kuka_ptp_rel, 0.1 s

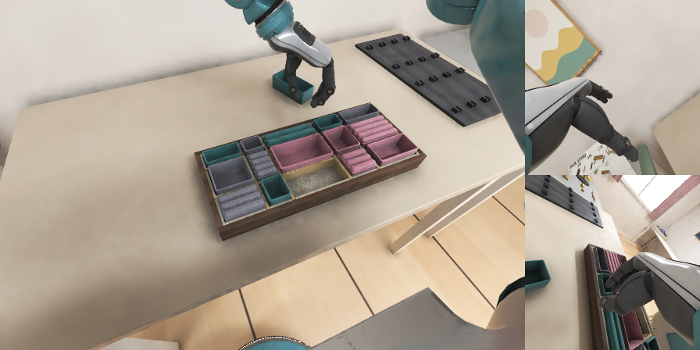R joints 127 20 -123 70 -68 115 -11, 548 -264 94, -5 -3 -100, -64 -77 6, 21, tips 16 29 124, 21 64 126, 4 65 126. L joints 30 109 36 133 82 -66 59, 460 301 376, 57 0 -82, -82 1 -57, 96, tips 15 12 123, 21 -106 124, 4 -106 125. Torso joints 172. Base. Head -22 54. Camera 198 -28 393, 55 -22 -81, -37 -93 0

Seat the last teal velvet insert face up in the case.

R: PTP_REL {A1 0.01, A2 -0.23, A3 -0.33, A4 -0.98, A5 -3.86, A6 -1.84, A7 -6.30}
